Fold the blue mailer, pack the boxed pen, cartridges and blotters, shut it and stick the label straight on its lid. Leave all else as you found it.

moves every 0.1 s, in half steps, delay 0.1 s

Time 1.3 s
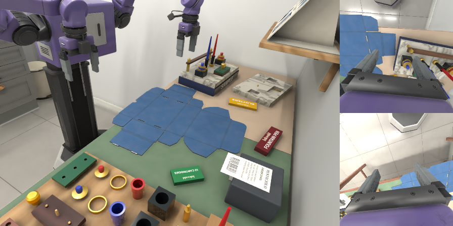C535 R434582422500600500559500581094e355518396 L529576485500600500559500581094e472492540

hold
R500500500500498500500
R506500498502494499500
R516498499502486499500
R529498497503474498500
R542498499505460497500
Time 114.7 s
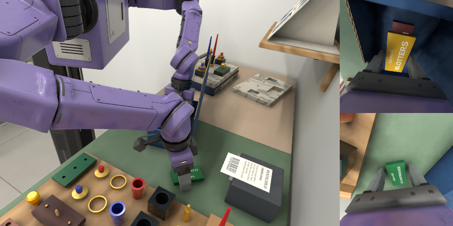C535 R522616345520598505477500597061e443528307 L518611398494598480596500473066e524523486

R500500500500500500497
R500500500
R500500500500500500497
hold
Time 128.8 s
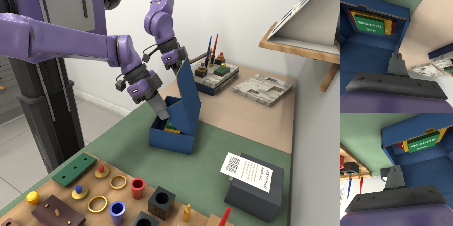C535 R509589376562576481534496594002e423519326 L525583420551585488519503598002e501484493

R487528498487492470500 L482526508494508466500
R490524494483488475500 L484524509499512470500
R492516495486490485500 L491518508500512481500
hold
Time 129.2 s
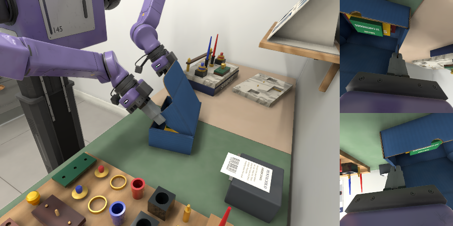C535 R507593376576562478529497596002e421525325 L522587421566573483523502597002e499483485

hold
hold
hold
R502502499 L496500500
L488492503501500502526
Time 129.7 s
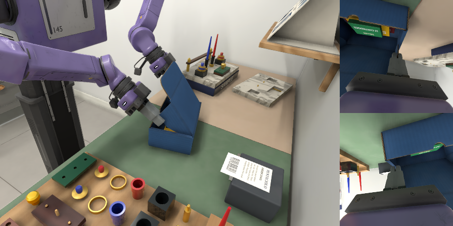C535 R506593376577559478528499596002e420526325 L522587421568571482525501597002e499483483

L470472508502502503500
L455446515505510504500e479460540
L454426525515532510500e477452590
L462416534528556516507e476456637
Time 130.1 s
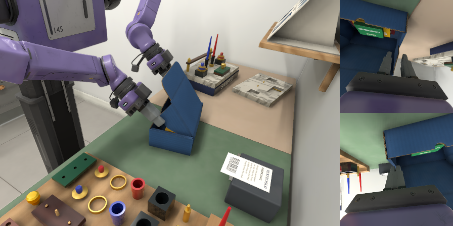C535 R507594375576561478528499596002e421526325 L518584422566572482527500596028e497480485

L476416538537576523500e474470664
L485420537540584525507e475492663
L490426527543588526500e483514637
L494430513544590527508e497530594
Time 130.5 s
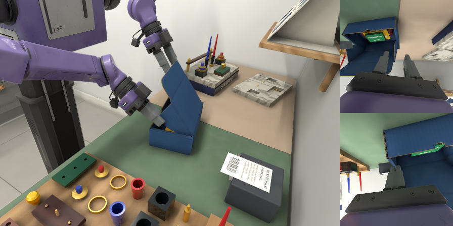C535 R507594376577560478528499596002e421526325 L513570428550583475559489580042e493474509

L505442474544590527500e521532520
L518458432543586526506e540528446
L529474388543584526500e554530375
L536486360540582525508e553542330
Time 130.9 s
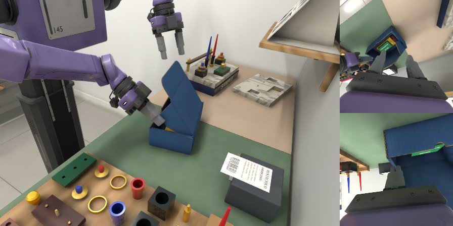C535 R507593376577560478529499596002e421526325 L513560427525594478591485538056e495479517

L536494349538580524500e540556312
L532504358534574522506e521568311
L519526398524554516500
L504550444512530509500
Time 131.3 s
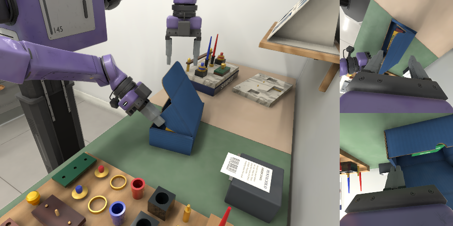C535 R507594375576561478529499596002e421526325 L519559404504600495599495490070e502487487

L488566484504512502500
L479572503
L482580506
L494586501498496492500e511526498
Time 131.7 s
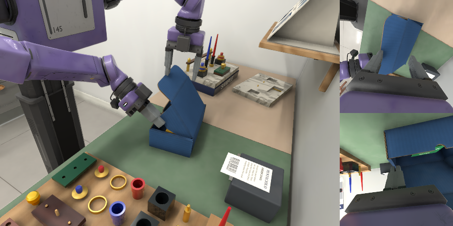C535 R507594375576561476531500595002e421526325 L517566397498600501597502476071e503493477

L502578499495498480500e507516500
L509566499490498464468
L516546500486498445500
L518528499484500433460
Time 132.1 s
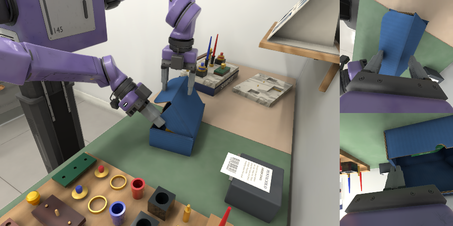C535 R507594375577560477529499596002e421526325 L517579397506600499597494476070e504496476

R497494502502498499500 L513514499487500447490
R494490501500498500512 L507512500492500470490
R480484505
R464482505 L504506502497498495500
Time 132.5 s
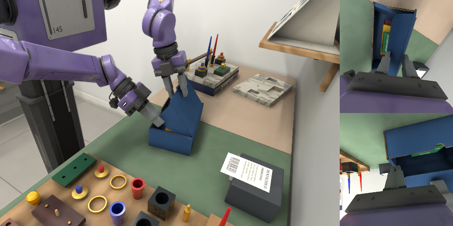C535 R506593375576561478528499596014e421526325 L519581396535593492590464477028e499489474

R451476485501494506500 L494514506494498482500e488490488
R446472460504488514506 L483526507491498466500e471480466
R450470443504484519500 L477538509489498451500
R459474443504484519500 L473544509488498444500
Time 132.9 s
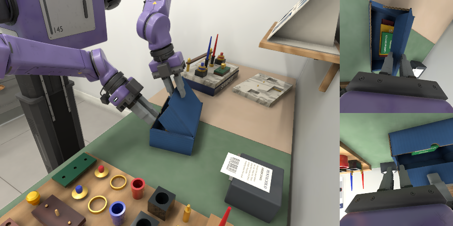C535 R499590374575563481525499597020e413523321 L518583397543589490587455479022e497487472

R476482459 L476546510487500447500e433496410
R490492478502494508500 L477544509489500453500e447518418
L485532506491500468500e471524447
R503500501501500502500 L491520505494500482500
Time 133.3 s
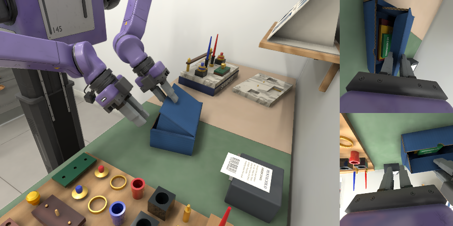C535 R494586366571569487518499598020e400518318 L514590398568571485569430483022e487485458

hold
hold
hold
L494504506505502525500
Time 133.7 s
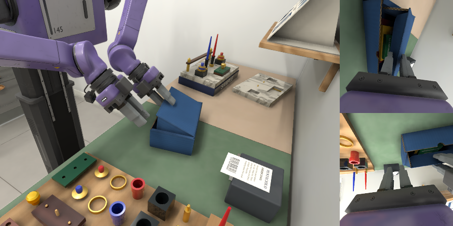C535 R494586366571570488518499598020e400518318 L513592398574565483563424485022e485488454

L488508507512502548511
L482510508518502573500e578510589
L479512508520502586511e587536593
L476512507521502590500e586560586
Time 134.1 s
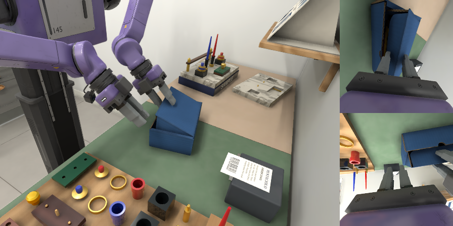C535 R494586366571569488518499598020e400518318 L511593399559580487577440480035e491487462

L475516505518502587512e574576566
L480522505516500570500
L483528503512500551500
L490534503508500533500
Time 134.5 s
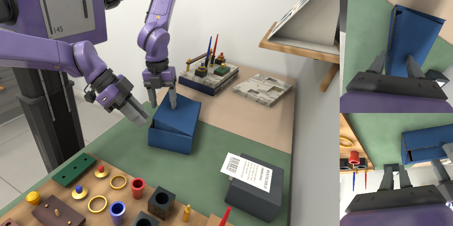C535 R494586366571569488518499598020e400518318 L507595400515599496596484476058e503497473

L494534501504500519500
L497526502503500510500
hold
hold
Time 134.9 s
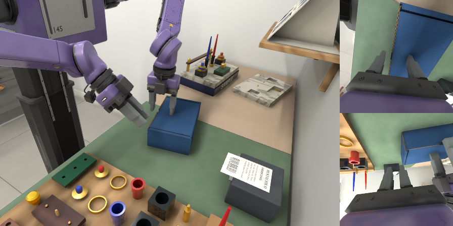C535 R494586366571569488518499598020e400518318 L506600400501600500597499475058e506504473

hold
R524504490483492503500 L499484503
R549506481464482505500 L503462505
R578510470440470508500e582482526 L529444525500500496500e504470542
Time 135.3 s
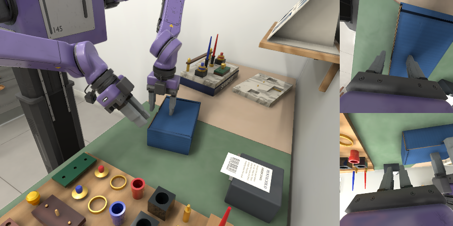C535 R496586365571569486516503599020e400518318 L505599400500600500597500475058e506504473

R595510465427464510506e595482535 L558442552497500490481
R605512461418462511500 L586448579495500484500
R609510461417460512500 L600458594495502484467
R608512459414460511500 L594468589497502483500
